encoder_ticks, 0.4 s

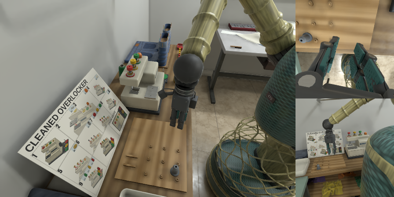R joints 135 2 52 98 -42 -60 88, 649 170 145, -1 -1 -100, -37 -93 1, 35. Torso joints 470. Base. Camera 750 582 617, 4 -75 -66, -100 -5 0
3579,2068,2643,3161,1572,1366,3050,35,470,0,0,2048

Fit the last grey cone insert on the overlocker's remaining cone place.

3538,1959,2663,3041,1599,1353,3084,35,469,0,0,2048
